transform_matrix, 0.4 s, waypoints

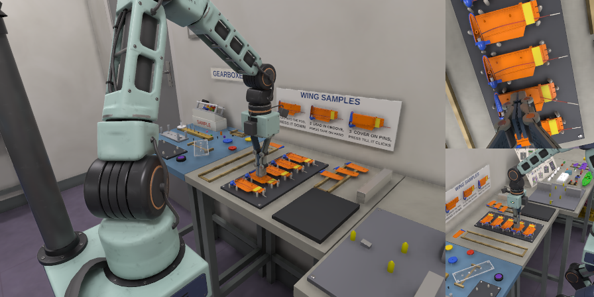R 453 87 32, 0 1 -100, 0 -100 -1, 0. Base. Camera -116 -423 423, 59 71 -38, 75 -66 -7
matrix: 1.000 -0.001 0.003 0.453 -0.001 -1.000 0.007 0.087 0.003 -0.007 -1.000 0.032; gripper: 0.000
base: 0.000 0.000 0.000

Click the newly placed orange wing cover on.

matrix: 1.000 0.001 0.000 0.457 0.001 -1.000 0.002 0.084 0.000 -0.002 -1.000 0.041; gripper: 0.043
